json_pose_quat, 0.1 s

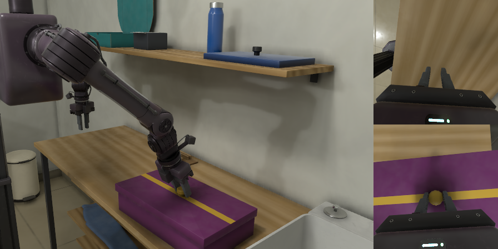R 345 -471 111, 41 5 -91, 8 -100 -2, 35. L 370 332 121, 0 0 -100, 97 24 0, 26. Base. Camera -269 -1209 607, 62 73 -28, 77 -64 2
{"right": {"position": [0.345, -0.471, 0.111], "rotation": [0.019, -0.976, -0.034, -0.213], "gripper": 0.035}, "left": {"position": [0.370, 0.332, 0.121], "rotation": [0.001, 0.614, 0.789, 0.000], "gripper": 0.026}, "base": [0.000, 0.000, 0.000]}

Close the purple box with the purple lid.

{"right": {"position": [0.343, -0.470, 0.107], "rotation": [0.015, -0.975, -0.035, -0.221], "gripper": 0.000}, "left": {"rotation": [0.002, 0.615, 0.789, 0.000]}}
